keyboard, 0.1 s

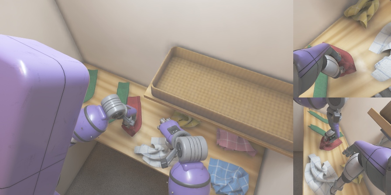R 36 785 258, 0 100 0, -40 0 92, 96, tips 15 -12 123, 21 106 124, 4 107 125, -13 107 122. L -126 895 359, -18 93 -33, -45 -38 -81, 0, tips 16 -48 121, 23 -61 126, 5 -58 124, -13 -53 122. Base. Camera 1748, -4 87 49, 100 5 0

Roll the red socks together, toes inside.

L> d2 f1 w4 k3 q1 j1
